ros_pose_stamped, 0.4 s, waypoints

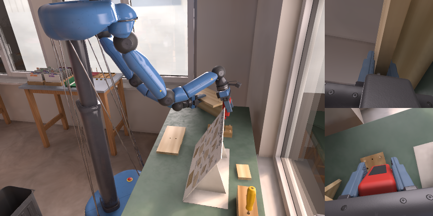R 605 -367 997, 23 -25 -94, -73 -68 0, 46. L 647 -52 933, 100 8 -1, -1 -1 -100, 19. Base. Camera -265 -1304 1648, 38 81 -46, 89 -45 -6
right_pose: {position: {x: 0.6054, y: -0.3669, z: 0.9971}, orientation: {x: 0.904, y: -0.392, z: 0.156, w: 0.068}}
right_gripper: {position: 0.0461}
left_pose: {position: {x: 0.6473, y: -0.0525, z: 0.9333}, orientation: {x: -0.524, y: 0.482, z: -0.478, w: 0.514}}
left_gripper: {position: 0.0194}
base: {forward: 0.0000, left: 0.0000, turn_left: 0.000}

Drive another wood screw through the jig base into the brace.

right_pose: {position: {x: 0.6051, y: -0.3680, z: 1.0398}, orientation: {x: 0.906, y: -0.388, z: 0.156, w: 0.068}}
right_gripper: {position: 0.0361}
left_pose: {position: {x: 0.6474, y: -0.0523, z: 0.9339}, orientation: {x: -0.527, y: 0.476, z: -0.484, w: 0.512}}
left_gripper: {position: 0.0000}
